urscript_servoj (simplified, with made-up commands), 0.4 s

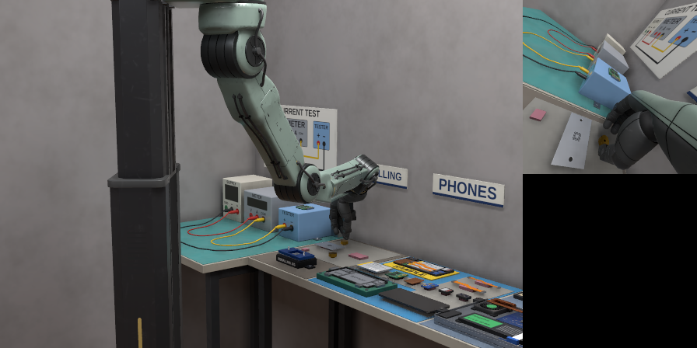R joints -54 32 63 33 -68 -60, 375 616 45, 3 11 -99, -30 95 9, 30, tips 19 32 148, 31 81 150, 8 81 150, -13 48 80. Torso joints 684. Base. Camera 185 -1596 578, -3 99 -16, 100 3 -1
servoj([-0.9499, 0.5571, 1.0990, 0.5831, -1.1791, -1.0396])
rq_move(189)
set_thumb([0.019, 0.032, 0.148])
set_index([0.031, 0.081, 0.150])
set_middle([0.008, 0.081, 0.150])
set_ring([-0.013, 0.048, 0.080])
set_torso([0.684])
set_base([0.000, 0.000, 0.0000])

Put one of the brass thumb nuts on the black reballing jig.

servoj([-0.9574, 0.6608, 0.9219, 0.5509, -1.1829, -1.0029])
set_index([0.031, 0.080, 0.150])
set_ring([-0.014, 0.048, 0.080])
set_base([0.000, 0.000, 0.0002])
